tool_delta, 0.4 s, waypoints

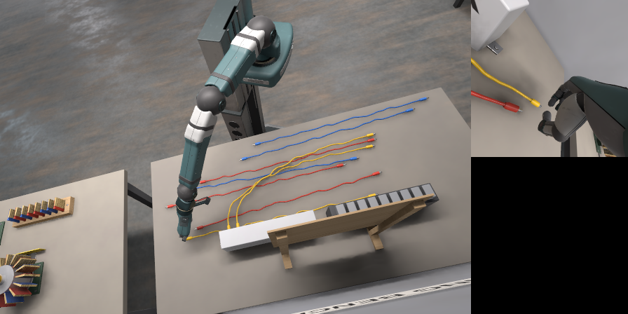R -430 1125 216, -33 94 4, -14 0 -99, 6, tips 18 32 106, 18 62 108, 7 43 74. Base. Camera 2004, -17 89 43, 98 18 0

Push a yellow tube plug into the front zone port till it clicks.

R501500500500500500501t500499500i500500500m500500500 B440498546
